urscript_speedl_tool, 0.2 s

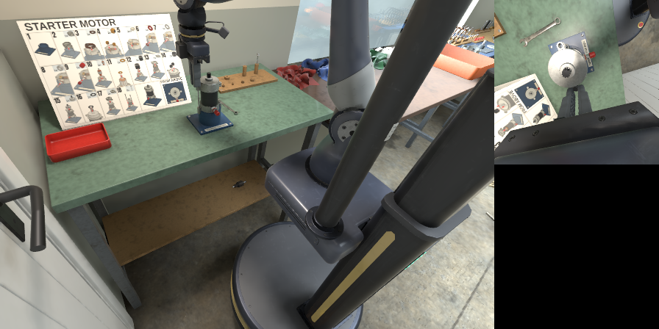R -123 346 711, 1 100 0, 52 -1 -85, 9. Base. Camera 1353, 6 69 72, 100 -9 0

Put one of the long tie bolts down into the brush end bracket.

speedl(in_tool([0.000, -0.015, -0.009, -0.01, -0.01, 1.92]), a=5)
rq_move(241)
set_base([0.000, 0.000, 0.00])
